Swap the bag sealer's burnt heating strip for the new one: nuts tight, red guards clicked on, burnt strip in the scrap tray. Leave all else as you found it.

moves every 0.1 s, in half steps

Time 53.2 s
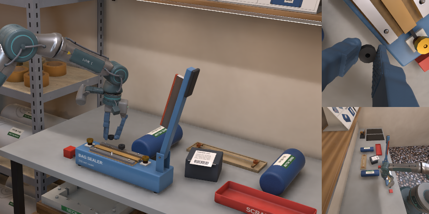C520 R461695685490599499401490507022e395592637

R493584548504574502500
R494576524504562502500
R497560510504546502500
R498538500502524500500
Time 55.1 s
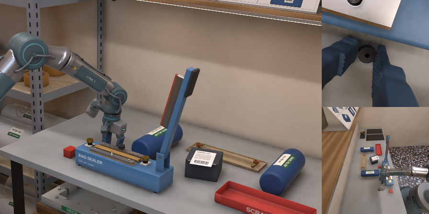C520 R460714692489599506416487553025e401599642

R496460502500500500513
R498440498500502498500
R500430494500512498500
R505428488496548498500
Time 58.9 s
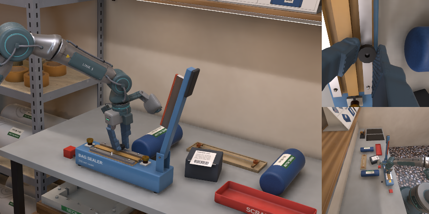C520 R478694667508599508567489573023e395588625

R485496507502382500500
R484496503502382500500
R484496501502380500500
R484496497502380500500
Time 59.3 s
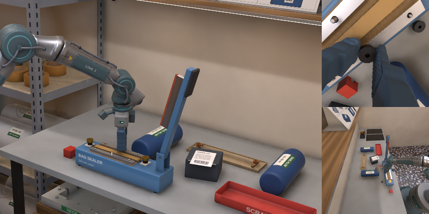C520 R476694668498599512487488599023e397590625

R484496495500382502500
R485496491500382502500
R487496489500380502500
R489496487502380502500
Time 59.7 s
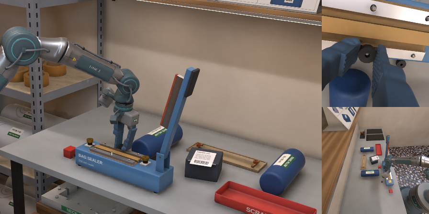C520 R473694666490599506417488554023e400592627

R493496485500380502500
R495496486500382502500
R499496486500382502500
R501496486500382500500
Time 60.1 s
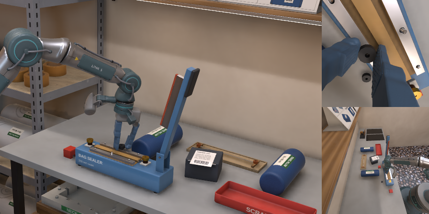C520 R473694663488599497405487471023e401593628

R505496486500380500500
R507496488500380500500
R509496491498382500500
R510496495498382500500
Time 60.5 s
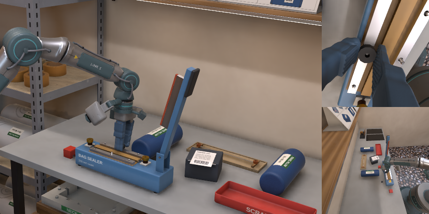C520 R474693661494599489462488408023e399592629

R510496497500388498500
R506496498500428498500
hold
hold
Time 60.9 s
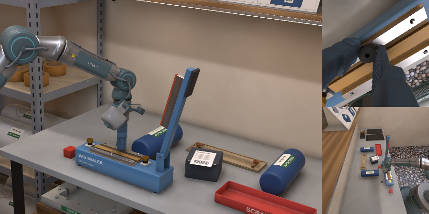C520 R476693661500599488514488402023e398591629

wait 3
R498494500
hold
hold
R498494500500500500510
R498494500500500500509
hold
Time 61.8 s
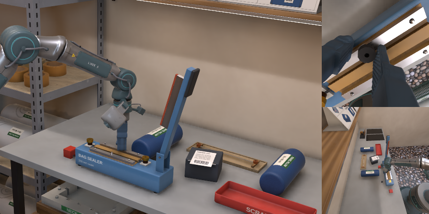C520 R476693661500599488513488402033e398591629

hold
R494496500500526500500
R488498495500572500500
R482498497500608500500
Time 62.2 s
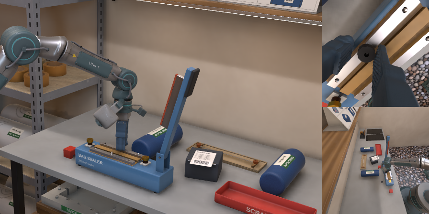C520 R475693661497599488480488403032e398592629

R482496501498620500500
R483496507500622500500
R487498511500622500500
R489498513500622500500
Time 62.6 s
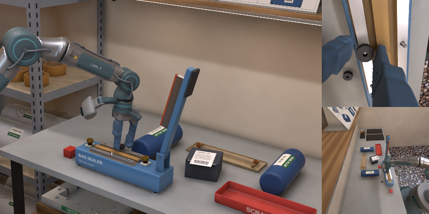C520 R472693663489599494412487455032e400592629

R493498516502620502500
R495498516502620500500
R501498516502620500500
R503496516500620500500
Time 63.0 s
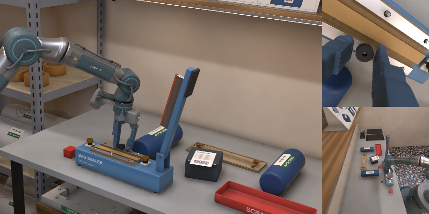C520 R472693666488599504409487539032e400592627

R507496513500620500500
R511496511500622498500
R514496507502622498500
R514496505502620498500
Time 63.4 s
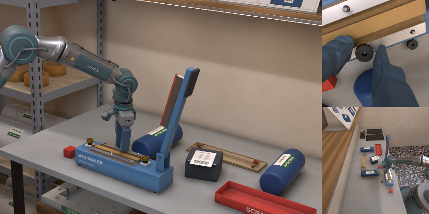C520 R475693668495599512473488596032e398591626

R516498499500620498500
R514498497498620498500
R515496493500620498500
R513494491500622498500
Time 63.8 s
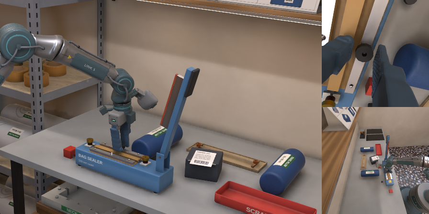C520 R478693668506599510557489582032e396589626

R509496487500622498500
R505498484498620500500
R503498482498620500500
R501498482498622498500
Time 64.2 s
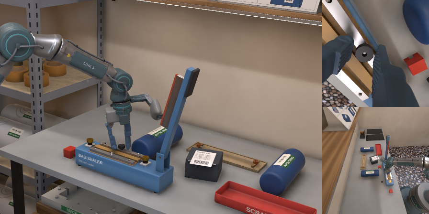C520 R480693664511599501599489508032e395589626

R495498482498622498500
R491496485498606500500
R491496491498578500500
R490498495498546500468
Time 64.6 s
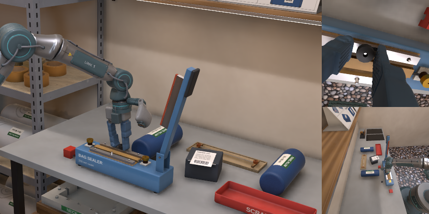C520 R479693662509599493582488443032e395589628

R494498500500518500500
hold
R498496498500500500500
R500496500500474500500
